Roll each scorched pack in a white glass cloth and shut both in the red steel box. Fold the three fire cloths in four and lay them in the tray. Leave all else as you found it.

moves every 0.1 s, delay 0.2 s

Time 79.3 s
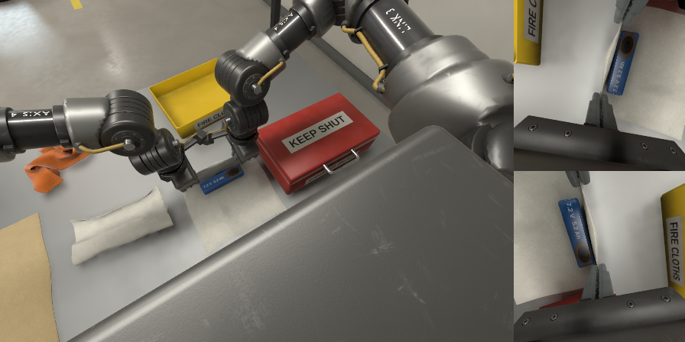C561 R485644339482597516450477584002e537546362 L456644323505595529550523417002e399552287 E469561

R507504488505500503500 L508504488505500503500
R507505489505500503500 L508505488505500503500
R506505490505500503500 L506506489505500503500
R505506492504500502500 L505506491504500503500
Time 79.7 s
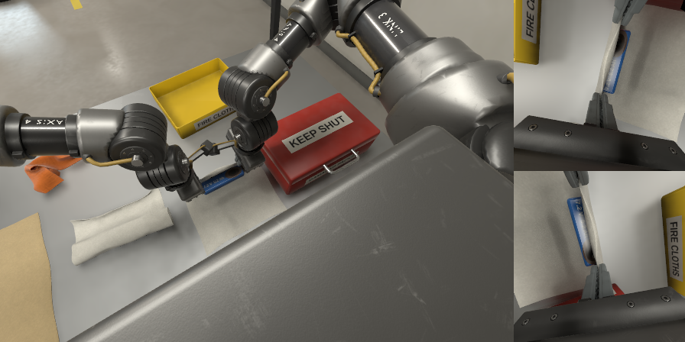C561 R488645334479595523451470582002e533549362 L459645318502594535549530418002e403554289 E469561

R504506493504500502500 L504506493504500502500
R503506494503500502500 L503507494503500502500
R503506494503500502500 L503507494503500502500
R503507495 L503508495
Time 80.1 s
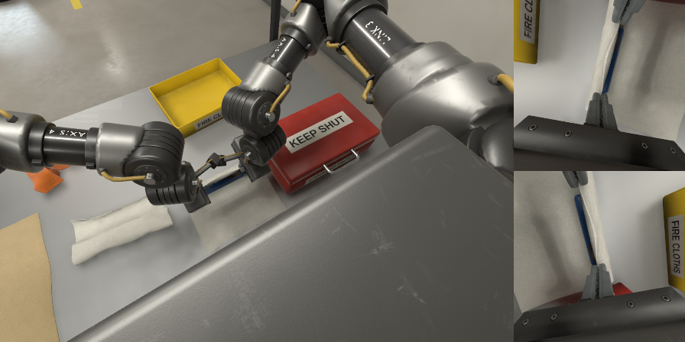C561 R490648331475593528452463580002e529552360 L461647315499591540548536420002e408556290 E469561

R502507496502500501500 L503508496502500502500
R501508498503500502500 L502508497503500501500
R501508498 L502508498503500501500
R501506499502500501500 L501507498
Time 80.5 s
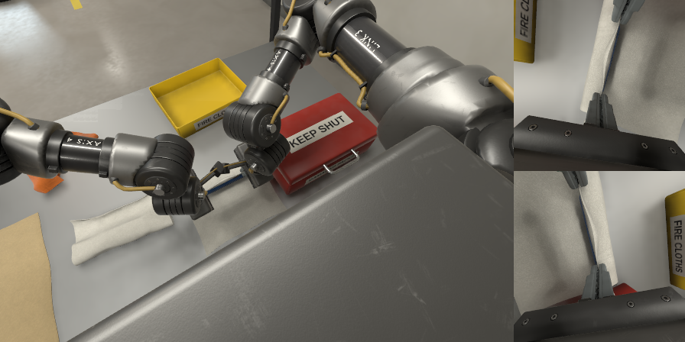C561 R491650330474592530453460579002e525556359 L462650313496590543547540421002e411559291 E469561

R500504500 L500505499501500501500
hold
hold
hold
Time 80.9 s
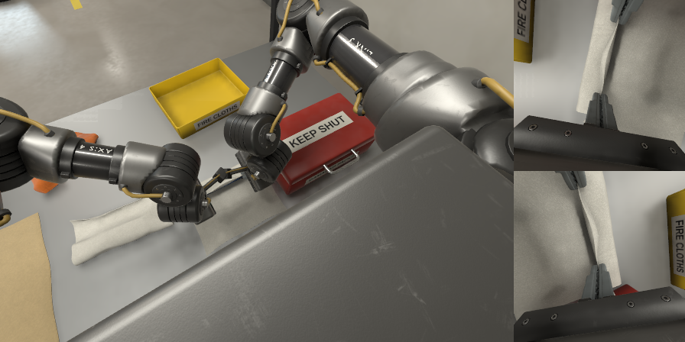C561 R491653329472590533454458578002e524558359 L462653312496589545547542422002e412561291 E469561

R501500500500500500514 L500500500500500500514
hold
hold
hold
